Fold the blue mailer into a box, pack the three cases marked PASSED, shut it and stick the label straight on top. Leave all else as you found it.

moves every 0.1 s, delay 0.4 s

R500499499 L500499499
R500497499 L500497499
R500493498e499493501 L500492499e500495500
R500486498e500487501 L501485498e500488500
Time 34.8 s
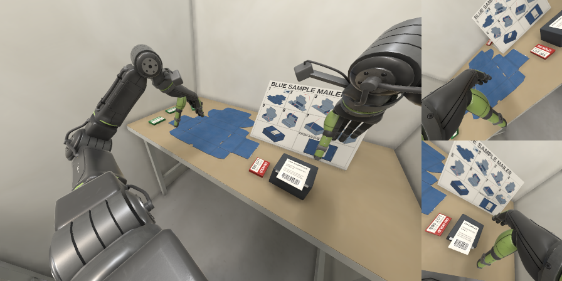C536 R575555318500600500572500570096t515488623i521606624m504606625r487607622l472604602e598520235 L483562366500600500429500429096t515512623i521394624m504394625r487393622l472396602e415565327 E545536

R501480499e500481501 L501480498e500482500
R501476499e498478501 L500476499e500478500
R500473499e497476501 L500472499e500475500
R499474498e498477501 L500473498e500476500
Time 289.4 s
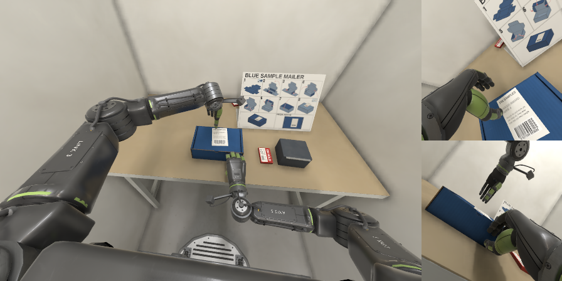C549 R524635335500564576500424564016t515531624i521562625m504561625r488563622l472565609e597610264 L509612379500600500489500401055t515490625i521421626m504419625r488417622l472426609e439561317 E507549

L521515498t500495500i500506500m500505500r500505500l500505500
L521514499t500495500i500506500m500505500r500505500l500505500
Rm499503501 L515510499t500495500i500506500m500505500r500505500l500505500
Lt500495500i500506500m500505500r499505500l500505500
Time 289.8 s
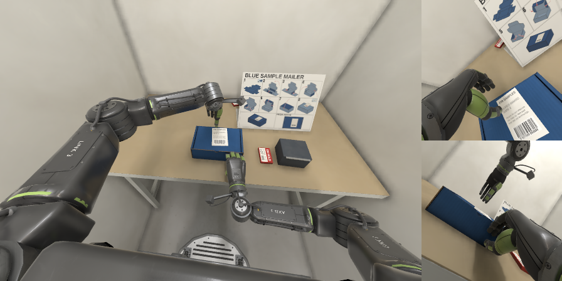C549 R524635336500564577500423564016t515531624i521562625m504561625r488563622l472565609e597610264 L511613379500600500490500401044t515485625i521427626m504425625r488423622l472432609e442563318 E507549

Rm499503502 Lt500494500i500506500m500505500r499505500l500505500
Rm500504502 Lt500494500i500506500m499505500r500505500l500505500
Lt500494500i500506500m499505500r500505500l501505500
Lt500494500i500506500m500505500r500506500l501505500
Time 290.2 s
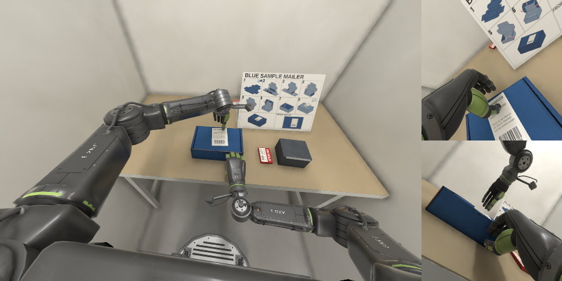C549 R523635335500564577500423564016t515531624i521562625m504561624r488563622l472565609e597610264 L518619378500600500489500401031t515479625i521434626m504431625r488430622l472438609e448565317 E507549

Lt500494500i500506500m500505500r500505500
L500498500t500494500i500506500m500505500r500506500l500502500
Lt500494500i500506500m500505500r500506500
Lt500494500m500505500r500506500
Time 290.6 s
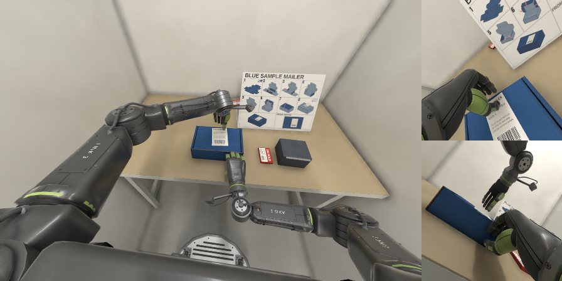C549 R524635335500564577500423564016t515531624i521562625m504562625r488563622l472565609e597610264 L518619379500600500489500401018t515472625i521441626m504437625r487436622l472444609e448565317 E507549

Rm500504501 L499499499t500494500m500505500r500506500
Lt500494500m500505500r500505500
L499500499t500494500m500504500
L499502499t500494498i500503499m500502499
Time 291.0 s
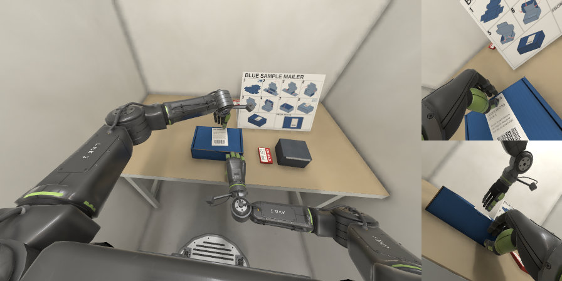C549 R524635335500564577500423564016t515531624i521562625m504562625r488563622l472565609e597610264 L518618379500600500489500401004t515465625i521448626m504443625r487443622l472447609e448565317 E507549

L499505499t501491497i499505498m500502499
L499509499t500494498i499504499e502502500
L500511499t500496499i499503499
L500509499
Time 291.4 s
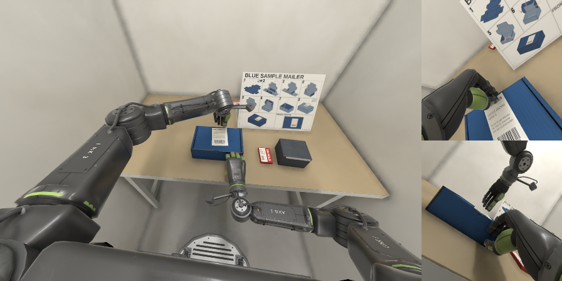C549 R524635335500564577500423564016t515531624i521562625m504562625r488563622l472565609e597610264 L518619379500600500489500401000t515460625i521449626m504449625r487448622l472447609e448565317 E507549

L500507499t501497499
Lt501494498
Lt502490496i500506497m500502499
Lt502488495i500507497
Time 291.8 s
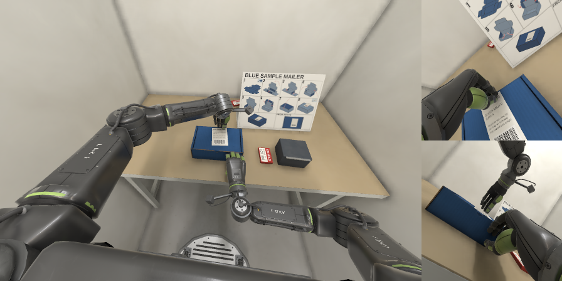C549 R524635335500564577500423564016t515531624i521562625m504563625r488563622l472565609e597610264 L518623379500600500489500401000t514459625i521449626m504450625r487449622l472447609e448567317 E507549

Rm500502500 Lt502487495
L499505497t502487495i499508497m501502499
L499505494t502487495
Rm500502501 L499506489
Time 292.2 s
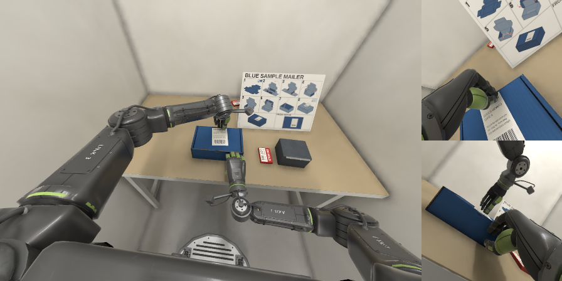C549 R524635336500564577500423564017t515531624i521562625m504563626r488563622l472565609e597610264 L518623380500600501490501401000t514458624i521449625m504450625r487449622l472447609e449567318 E507549

L499506483
L499506477m500503499
L499506474
L498507473t501497499i499504498m500501500
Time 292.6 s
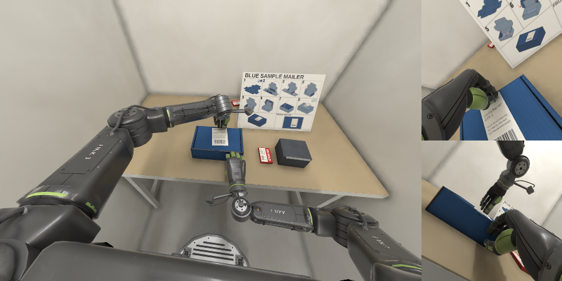C549 R524635336500564577500423564016t515531624i521562625m504563625r488563622l472565609e597610264 L518623379500600501490501401000t514457623i521449626m504450625r487449622l472447609e448567317 E507549

L498506473t501498500i499504499m500500499
L498506473t501499499i500503499m500500499e493501499
Rm500501501 L498507474e494501499
L499507475m500501500e495503499
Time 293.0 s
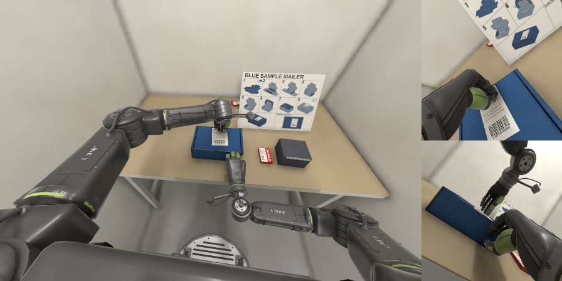C549 R524635336500564577500423564016t515531624i521562625m504563625r488563622l472565609e597610264 L518623370500600501490501401000t514456623i521449626m504450625r487449622l472447609e444568317 E507549

L499505479t501494498i500504498
L498505484t502489496i499506497m500502499
Lt502487496i499507497m500502499
L499505495t502487496m500503499
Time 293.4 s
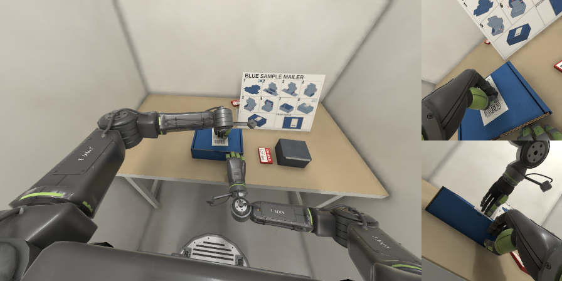C549 R524635336500564577500423564016t515531624i521562625m504562625r488563622l472565609e597610264 L518624361500600501490501401000t514458623i521450626m504450624r487449622l472447609e441568317 E507549

Rm499502500
hold
L498503498t503491497i499505498m500502499
L494496501t503492497
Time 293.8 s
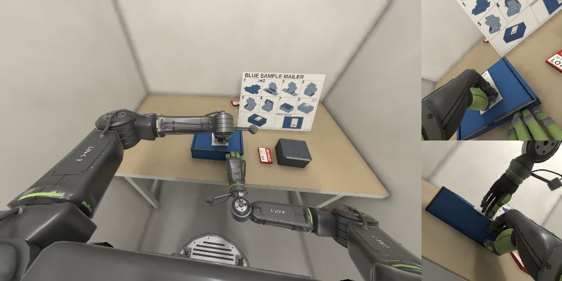C549 R524635336500564577500423564016t515531624i521562625m504562626r488563622l472565609e597610264 L518624356500600501489501401000t514457623i521451625m504450624r487449622l472447609e440568317 E507549

L490490509500500500500
Rm500501500 L488486525
L486489539t503490497
L486495545t503489496e501493501
L487501542i499505498
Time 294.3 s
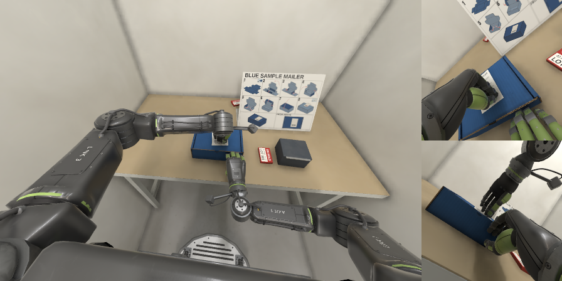C549 R523635336500564577500423564016t515531624i521562625m503563625r488563622l472565609e597610264 L516622357500600500489500401000t513457624i521451625m504450624r487449622l472447609e439567317 E507549

L490507529t503491497i499504498
Rm501502501 L493512513t503490497i499505498
L496510496t502496499i500502499m501500500
L497506484t502498499i500500499
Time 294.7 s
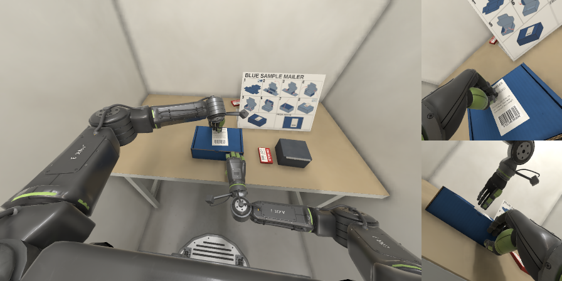C549 R524635336500564577500423564016t515531624i521562625m504562625r488563622l472565609e597610264 L510620375500600500489500401000t513457624i521451625m504450624r487449622l472447609e439565317 E507549

L498506476t502499499i501500500
L498506472t502494497i500503498m500502499
L498506471t503488495i499507497m500503499e490502498
Rm499501501 L499506471e491501498
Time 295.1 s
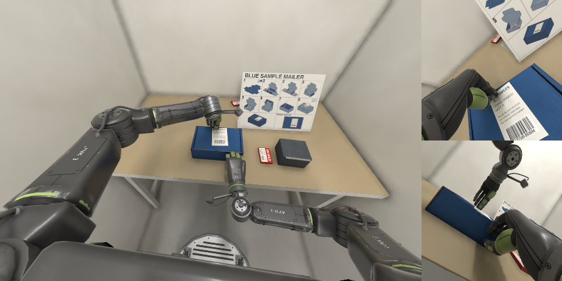C549 R524635336500564577500423564016t515531624i521562625m504563625r488563622l472565609e597610264 L508623377500600501489501401000t513457624i521450625m504449625r487449622l472447609e437567316 E507549

L499506471t503487496m500503499
L499505472
L499505476
Rm500501500 L499505482
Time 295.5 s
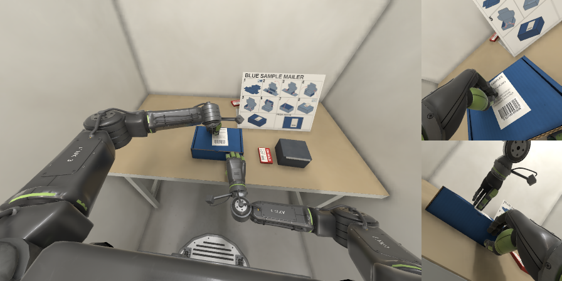C549 R524635336500564577500423564016t515531624i521562625m504563625r488563622l472565609e597610264 L508624366501600502489502401000t513457623i521451625m504450624r487449622l472447609e433568316 E507549

L499505489t503489496
Lt503490496
Rm500501500
hold
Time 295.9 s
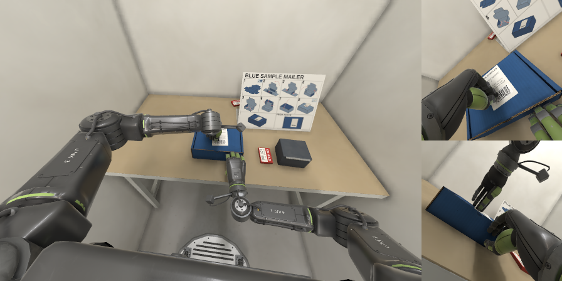C549 R524635336500564577500423564016t515531624i521562625m504563626r488563622l472565609e597610264 L508624358500600501489501401000t513456623i521451625m504450625r487449622l472447609e431569315 E507549

R501499499t500493500i500507501m500509500r500507500l500507500 L499503496i499505498m500502499
R506496495499500500500t500488500i500512500m500512499r500510500l500512500 L497498496t503499499i500497500m500495500r500494500l499493501
R513492492497500500500i500511500m500515499r500510500 L494491496t502514501i501485501m500486501r500486501l499485501
R523485490493501500500m500515500r500507500 L485482497502500500500t502523502i501476501m500481502r500481500l500480500
R532479491489501500500m500508500e531476495 L473478498503500500500t502523501m500486500r501487500l501483499e473487494
R538473497485502500500m500499501e535466498 L459481499504500499500t500514500i500486499m500488500r500492499e460487488
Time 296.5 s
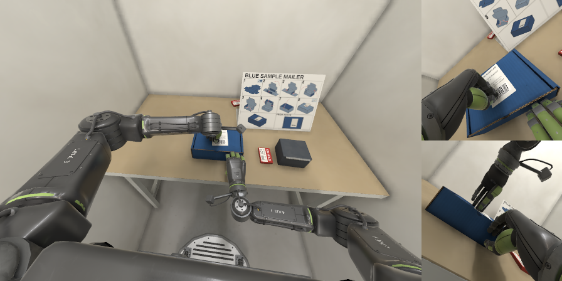C549 R524635335500565576500424565022t515528625i521566625m504565625r488566622l472568609e598609263 L508624357500600501489501401000t513456623i521451625m504450624r487449622l472447609e430568315 E507549

R540470506481503500500m500495501e533460501 L449486499505500499500i499494499r500493499l501495499e452491481
R537469516478503500500m500495501e527457507 L444489500507500499500l500498500e449494475
R533470523477503501500e519457513 L444491500508500499500e451495470
R527473527477504501500 L448493500508500499500
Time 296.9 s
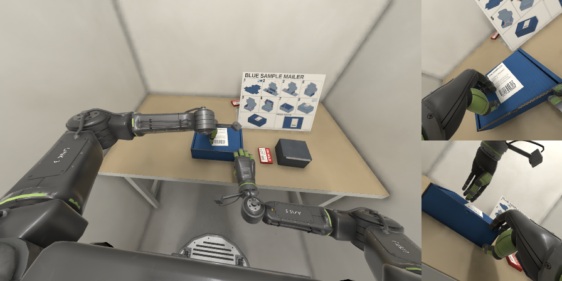C549 R535629331501574568501432574043t515519624i521574625m504580624r488575622l472577609e610599261 L499617356500600503489503401032t515478625i522429626m504432625r488431622l472426610e419564312 E507549

R523476526479504501500 L454494499507500499500
R515482519484503501500 L466495499505500500500
R510489512489502501500 L479496499503500500500
R505495505 L491498499
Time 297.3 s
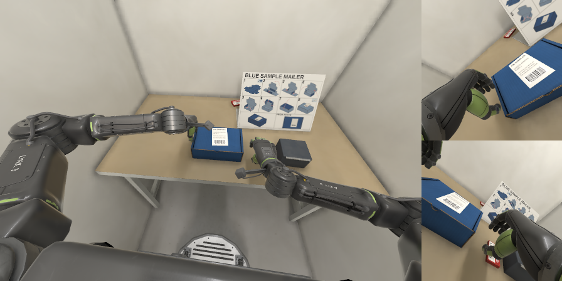C549 R551616338503591541506459591041t515519624i521574625m504575626r488575622l472577609e619582265 L476613357502599514489514402040t515481624i521425625m504426625r487425621l472423609e398562300 E507549

L498499499
R500500499
hold
hold
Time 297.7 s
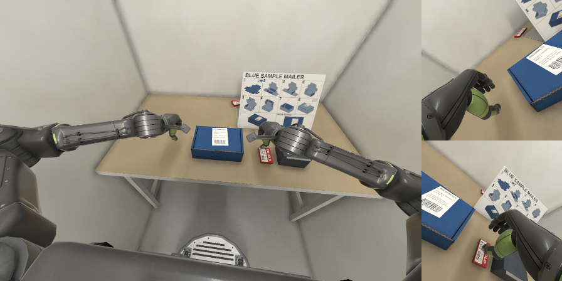C549 R557610345502598522510478597041t515519624i521574625m504575626r488575622l472577609e619576269 L464611357502598521489521403040t515481624i521425625m504426625r487425621l472423609e390561292 E507549

hold
hold
hold
hold
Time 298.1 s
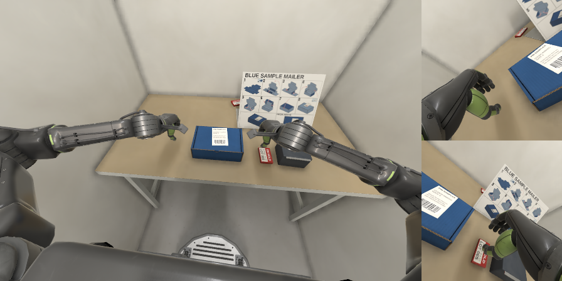C549 R557610345502598521510479597041t515519624i521574625m504575626r488575622l472577609e619575270 L463611357502598521489521403040t515481624i521425625m504426625r487425621l472423609e389561292 E507549

hold
hold
hold
hold
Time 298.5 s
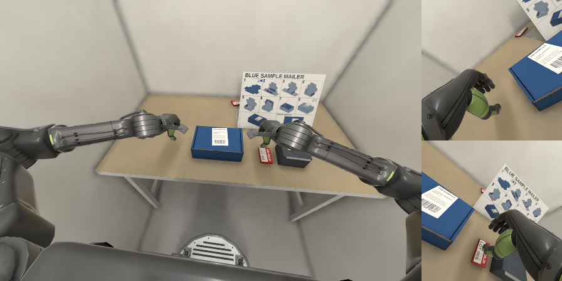C549 R557610345502598521510479597041t515519624i521574625m504575626r488575622l472577609e619575270 L463611357502598521489521403040t515481624i521425625m504426625r487425621l472423609e389561292 E507549

hold
hold
hold
hold
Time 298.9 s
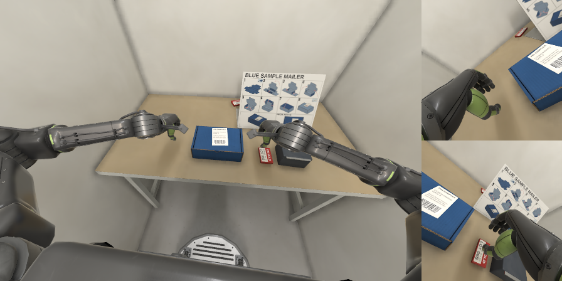C549 R557610345502598521510479597041t515519624i521574625m504575626r488575622l472577609e619575270 L463611357502598521489521403040t515481624i521425625m504426625r487425621l472423609e389561292 E507549

done
